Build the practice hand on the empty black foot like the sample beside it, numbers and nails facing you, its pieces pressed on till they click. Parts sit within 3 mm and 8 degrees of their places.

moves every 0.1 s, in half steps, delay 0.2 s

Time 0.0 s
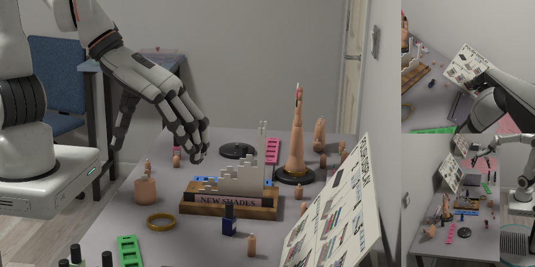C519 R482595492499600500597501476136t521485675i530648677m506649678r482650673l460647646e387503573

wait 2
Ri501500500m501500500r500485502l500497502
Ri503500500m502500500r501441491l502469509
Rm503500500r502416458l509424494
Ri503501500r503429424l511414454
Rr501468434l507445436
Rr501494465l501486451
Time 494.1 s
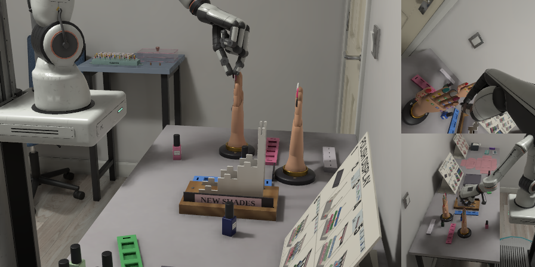C519 R524592641504593464597488479000t522558676i523577678m509564590r485561580l469559573e414477621

R498514504
R498516502
R500514500
R504510498
R506508496500500498500
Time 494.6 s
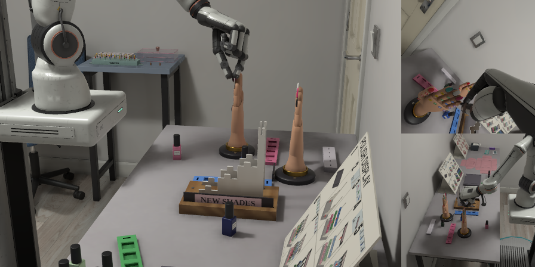C519 R524595642504593464597488479000t522558676i523577678m509564590r485561580l469559573e416478622

R500506496497500486500
R494506498495500474500
R492504500495500470500
R494504500497500476500
R496502498499500486500
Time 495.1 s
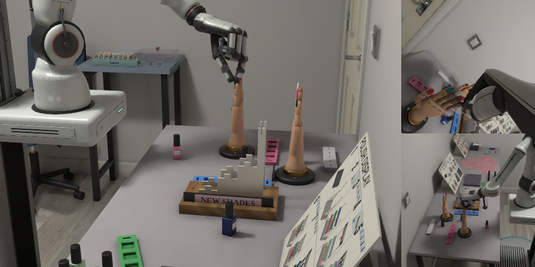C519 R525597642518591462594473480000t521557676i523577678m509564590r485561580l469559573e417478623

hold
hold
R500502496
R500504494
R500506496
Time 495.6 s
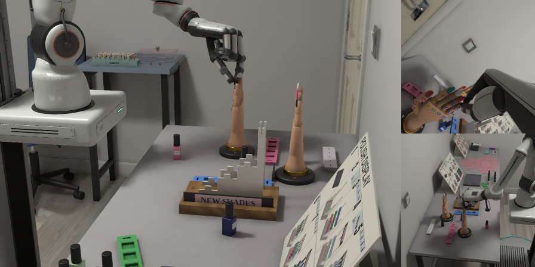C519 R525597642523589461592467480000t521557676i523577678m509564590r485561580l469559573e417478624

R500506498
R500504498
R500504498
hold
hold
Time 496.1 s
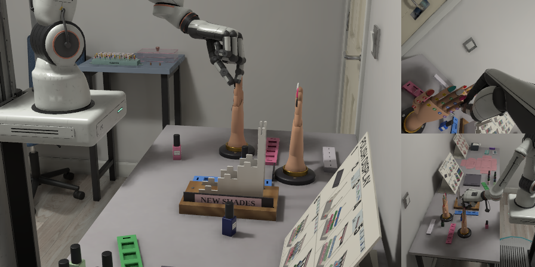C519 R525599642523589461592467480000t521557676i523577678m509564590r485561580l469559573e418478625

R498500496
hold
Rt502507498i501493498
R500500498t500502499i500498499
Rt500499500i500501500
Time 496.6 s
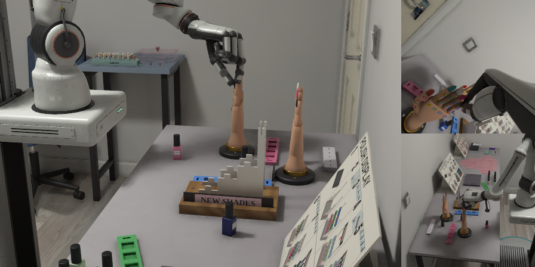C519 R525599641523589461592467480000t521558676i523578678m509564590r485561580l469559573e418478625

Rt500499500i500501500
Rt500498500i500502500
Rt500497500i499502500
Rt500492500i499506500m500499502r500499502l500499502
Ri499508500m500501505r500498506l500500504
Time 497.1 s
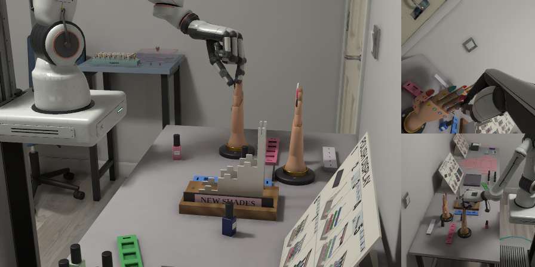C519 R525599641523589461592467480000t521555676i523580678m509564589r485561580l469559573e418478625

Rt501495500i499508500m500500507r500498505l501497507
Ri500502500m500496508r500498509l501499504
Rm500498509l501497505
R498496498i500498500r500499507l501498504
R500492498502498502500m500500503r500500503l501498504
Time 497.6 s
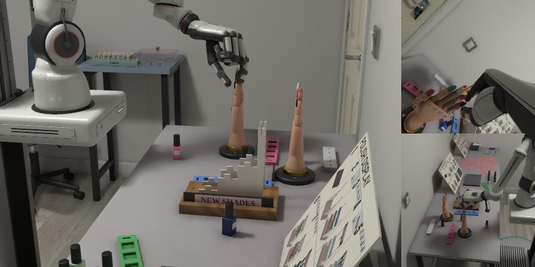C519 R525599641523589461592467480004t521548676i522587678m509561600r486557590l469557580e418478625

R500480494512496509500m500500503r500500502l501500503
R504470490527494519500
R513472487535492522500
R523482489535490520500
R526490491529492517500
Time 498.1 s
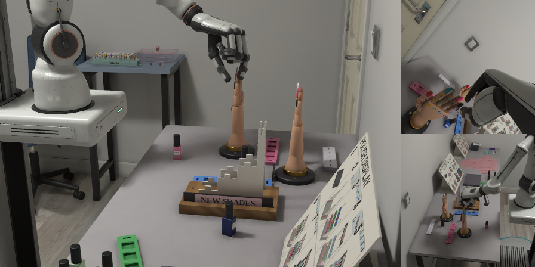C519 R526595641511597480597485480004t521548676i522586678m509562605r486557594l470555584e410477618

R523494489525494515500
R520498491523494513500
R514500493516496507500
R506504496
R498510498502500500500
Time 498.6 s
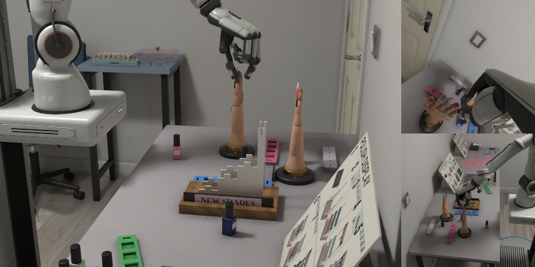C519 R531595640500600500599500484004t521548676i522586678m509562605r486557594l470555584e411477618

R496514498
R498520498
R496530498
R496532498t500498501
hold
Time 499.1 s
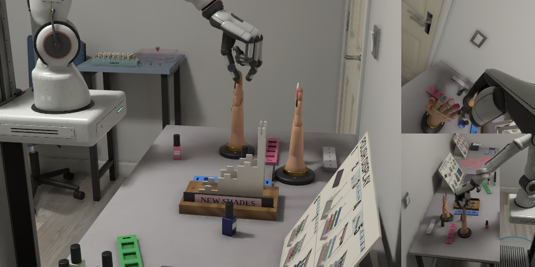C519 R531596641500600501599500484002t520550675i522586678m509562605r486557594l470555584e413477618

R498530494t502496502
hold
Rt503492503i499503500
R498514492t504484503i499508500
R498492492t504476502i499513500
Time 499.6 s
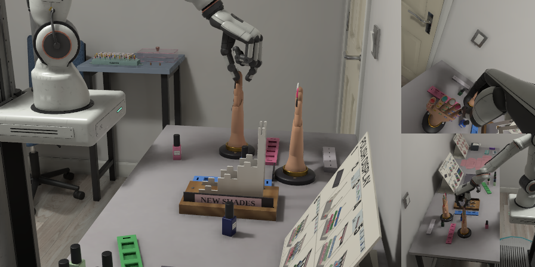C519 R531596641500600501599500484002t519550675i522586678m509562605r486557594l470555584e413477618

R506472496498502498500t504473502i500512501
R520454501494500498500t501486500i500507500
R548454508488500501500t499502499
R577472512482500503500t498508499
R597496515480500505500
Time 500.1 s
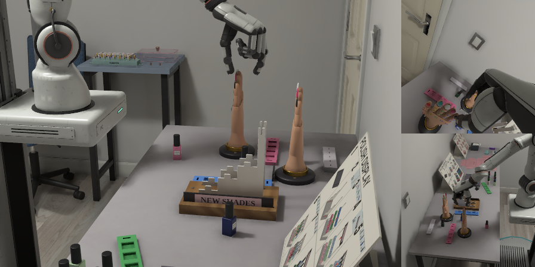C519 R536589641500600496599500483033t523526677i522599678m509562605r486557594l470555584e414477619

R599516515478500503500t499503500
R599532515478500501500
R593544516478500501500
R589552514480500501500
R585558514482500499500
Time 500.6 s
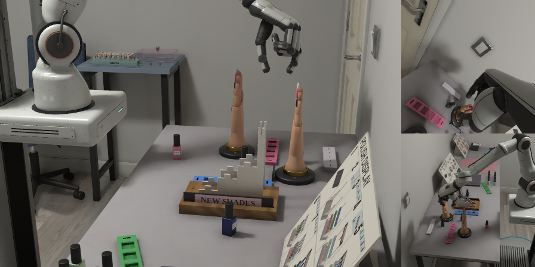C519 R563594644494597476599501483027t522532677i522600678m509562605r486557594l470555584e443486629

R583564512482500499500
R579568510482498499500
R577570510482498499500
R575570510482500499500
R569578511484500501500
